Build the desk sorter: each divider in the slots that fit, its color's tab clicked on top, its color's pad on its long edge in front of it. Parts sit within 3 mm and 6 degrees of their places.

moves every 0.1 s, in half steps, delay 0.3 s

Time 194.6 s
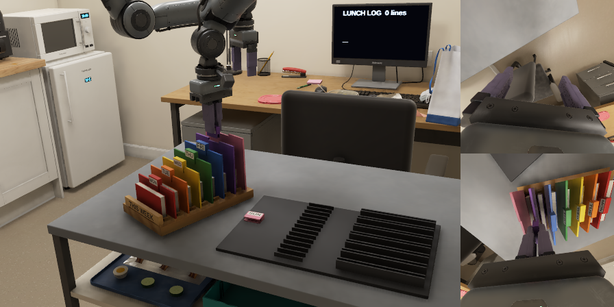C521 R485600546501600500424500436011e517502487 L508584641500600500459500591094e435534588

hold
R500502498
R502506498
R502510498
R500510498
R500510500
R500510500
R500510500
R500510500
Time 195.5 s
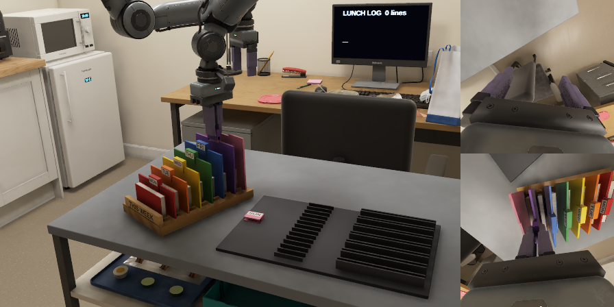C521 R485602546500600500424500435011e517503487 L508584641500600500459500591094e435534588

R500510500
R500510500
R500510500
R500510498
R500512496
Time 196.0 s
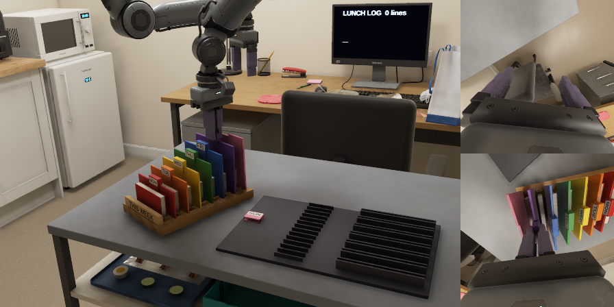C521 R485604546501600500424500436011e516504487 L508584641500600500459500591094e435534588

R498516494
R498520494
R498524492
R498500500500500500500
hold
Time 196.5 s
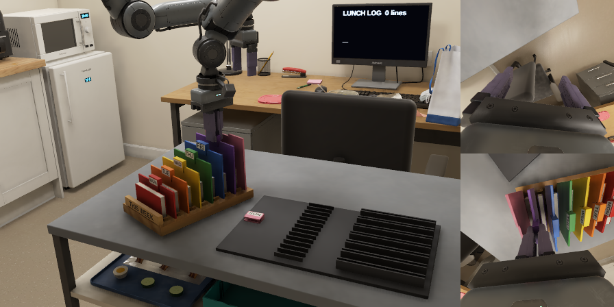C521 R485605546500600500424500435011e516504487 L508584641500600500459500591094e435534588

hold
hold
hold
hold
R502500500500500500513
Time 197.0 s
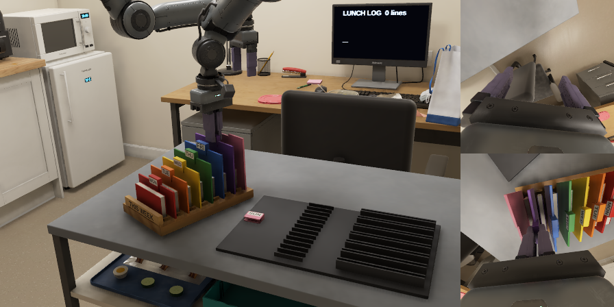C521 R485605546500600500424500435011e516505486 L508584641500600500459500591094e435534588

hold
hold
hold
hold
hold
R500488500
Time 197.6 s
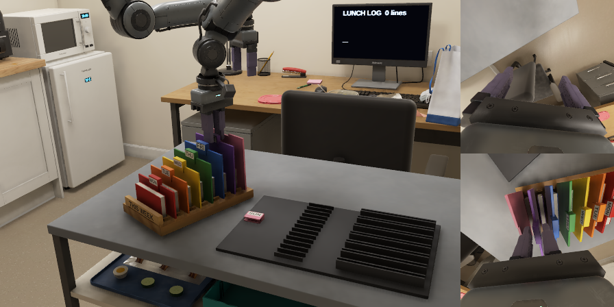C521 R485605546500600500424500435024e516505486 L508584641500600500459500591094e435534588

R500476498
R506474490
R515478479
R528488461500498502500
R534498449500492502500
R528506453498476506500
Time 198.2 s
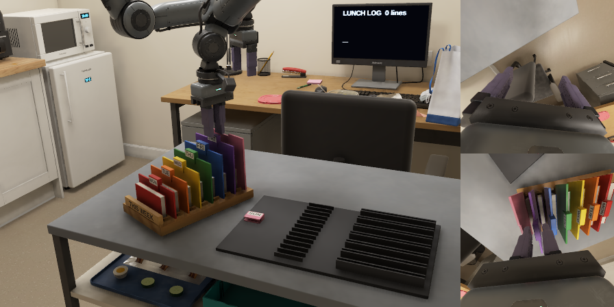C521 R486601544500600500424500435024e517503485 L508584641500600500459500591094e435534588

R519506463498460510500
R519506469500452512500
R519508469500450512500e515480487
R517510469498450510500e512478492
R517510471498452510500
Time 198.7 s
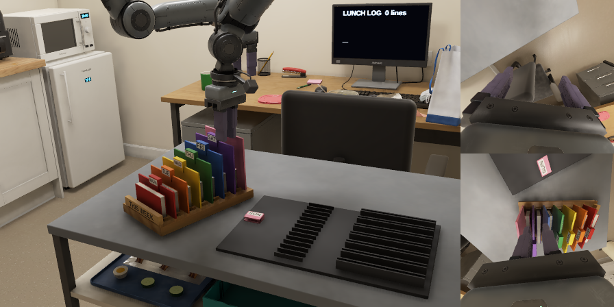C521 R493601533495600499440496420024e524500474 L508584641500600500459500591094e435534588

R517512469498452512500
R517514469500450512530
R517516469500450512500
R517516469498452512500
R517516471498452510500
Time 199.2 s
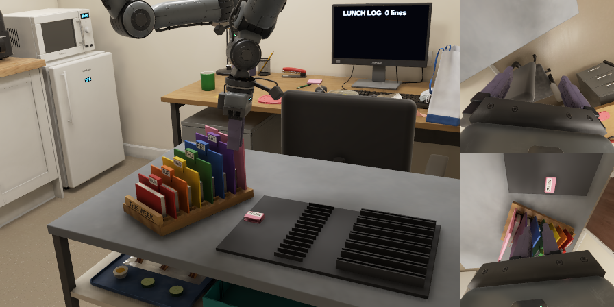C521 R498604524486599493483490402024e527495471 L508584641500600500459500591094e435534588

R515520471500450510500
R515522473500450512500
R515524473498452512500
R515526477498452510500
R513528476498452510500
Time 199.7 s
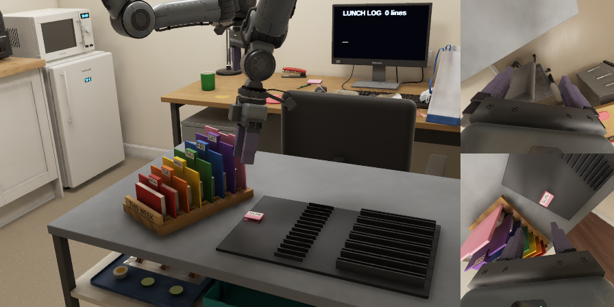C521 R503609516481597484531490405054e528493473 L508584641500600500459500591094e435534588

R513530478500450512500
R513534480500450512500e481522523
R511536484498452510500e473538519
R506540488498454510500e469542517
R504548490500464508500e465544517
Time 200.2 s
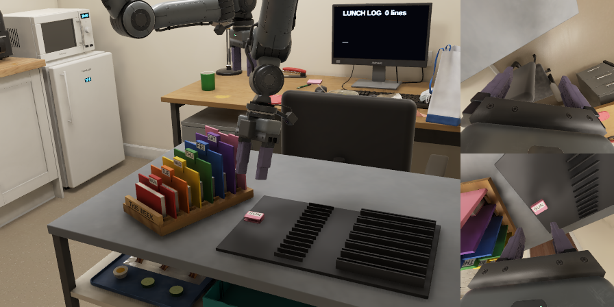C521 R507617509481594473571495430054e525494479 L508584641500600500459500591094e435534588

R504552492500476504500e461546517
R502542498500488502500e466538511
R500528500e478526505
R500514500
hold
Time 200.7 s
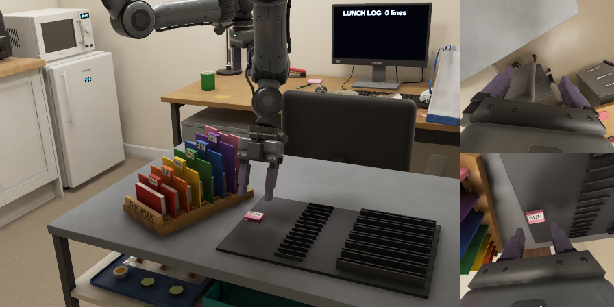C521 R508629507484593466590500457054e516506484 L508584641500600500459500591094e435534588

hold
hold
hold
R500508500
R500518500500502500500
R498526500
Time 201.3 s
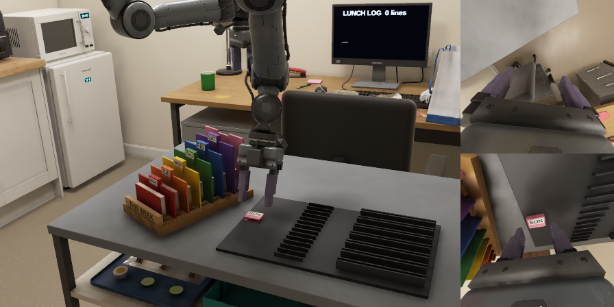C521 R508632507484593466590500457054e513509485 L508584641500600500459500591094e435534588

R498530500500500500478
R500526500
R500518500
hold
hold
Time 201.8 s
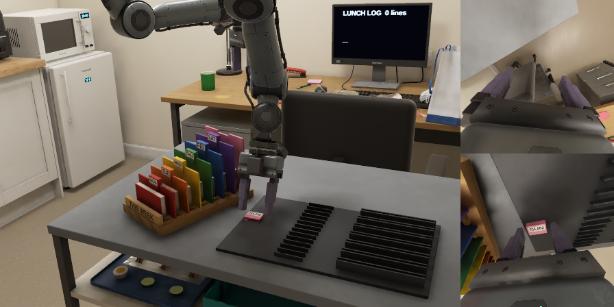C521 R508638507483593466590500457054e508513488 L508584641500600500459500591094e435534588

R500502500
hold
R500502500500500500491
hold
hold
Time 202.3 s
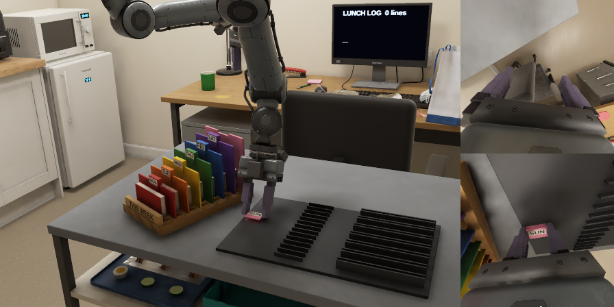C521 R508639507484593466590500457039e505515489 L508584641500600500459500591094e435534588

R496492496502502498500e517498479
R496484492504502496500e538490453
R498486488516502489500e557486414
R498490490531502483500e561488380
R498492488539504477500e549488366
